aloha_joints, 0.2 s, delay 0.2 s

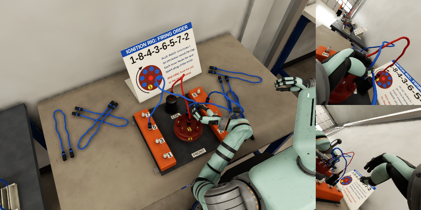R joints -24 71 14 123 -13 45 56, 362 -285 236, 51 71 -48, 24 42 87, 22, tips 12 22 104, 20 57 105, 5 57 105. L joints 27 0 -51 112 56 130 -78, 449 68 211, 100 0 -2, 0 -100 5, 1, tips 13 -36 103, 20 -50 105, 6 -49 105. Torso joints 259. Base. Camera 5 449 1052, 52 -23 -83, -44 -90 -3
[0.466, -0.003, -0.887, 1.954, 0.974, 2.265, -1.359, 0.01, 0.013, -0.036, 0.103, 0.020, -0.050, 0.105, 0.006, -0.049, 0.105, -0.418, 1.244, 0.244, 2.140, -0.219, 0.788, 0.985, 0.27, 0.012, 0.022, 0.104, 0.020, 0.057, 0.105, 0.005, 0.057, 0.105, 0.259, 0.000, 0.000, 0.000]

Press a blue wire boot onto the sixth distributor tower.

[0.470, 0.014, -0.901, 1.934, 0.962, 2.248, -1.357, 0.01, 0.014, -0.049, 0.097, 0.019, -0.042, 0.102, 0.005, -0.042, 0.102, -0.418, 1.244, 0.244, 2.140, -0.219, 0.788, 0.986, 0.27, 0.012, 0.022, 0.104, 0.020, 0.057, 0.105, 0.005, 0.057, 0.105, 0.259, 0.000, 0.000, 0.000]
